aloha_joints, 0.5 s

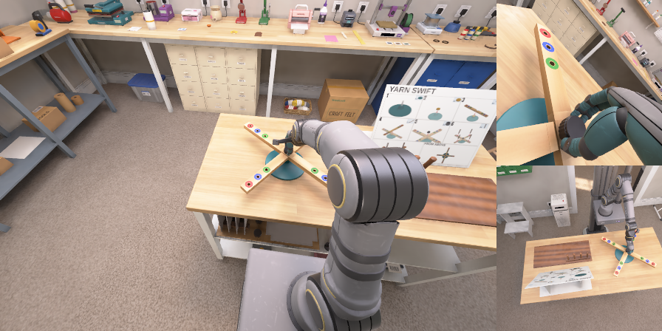R joints -23 17 -14 109 -1 18 10, 538 84 96, -2 1 -100, 100 3 -1, 28, tips 13 20 104, 21 60 106, 5 61 105. Torso joints 518. Base. Head 8 52. Camera 14 170 643, 61 8 -79, 14 -99 0
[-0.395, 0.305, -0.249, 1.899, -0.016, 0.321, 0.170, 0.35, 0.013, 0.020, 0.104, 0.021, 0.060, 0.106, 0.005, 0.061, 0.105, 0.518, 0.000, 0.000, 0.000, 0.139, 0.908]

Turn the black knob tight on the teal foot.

[-0.998, 0.703, -0.852, 1.542, -0.151, 0.967, 1.466, 0.16, 0.014, 0.037, 0.099, 0.019, 0.049, 0.103, 0.005, 0.051, 0.102, 0.517, 0.000, 0.000, 0.000, 0.139, 0.908]
